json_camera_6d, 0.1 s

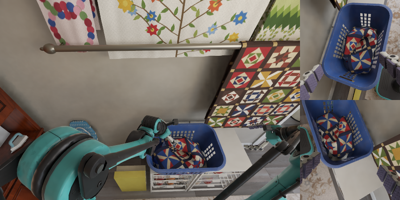R 539 205 790, -42 29 86, 51 -71 48, 116. L 113 185 809, 42 33 85, 47 71 -51, 114. Head -2 46. Camera 1306, 0 -69 -72
{"right": {"position": [0.539, 0.205, 0.790], "rotation": [-0.755, -0.638, -0.150, 0.508, -0.714, 0.482], "gripper": 0.116}, "left": {"position": [0.113, 0.185, 0.809], "rotation": [0.774, -0.616, -0.143, 0.474, 0.715, -0.514], "gripper": 0.114}, "head": [-0.029, 0.800]}

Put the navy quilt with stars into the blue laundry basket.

{"done": true}
